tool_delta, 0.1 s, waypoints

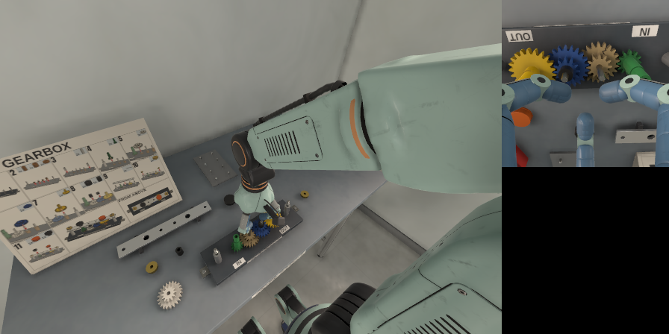R 7 474 283, -1 100 0, -100 -1 -7, 30, tips 0 -23 132, 20 12 132, -20 12 132. Base. Camera 569, 0 69 72, 100 0 0

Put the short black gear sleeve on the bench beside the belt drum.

R496475526502499502499i501500500m500500500 B500500500
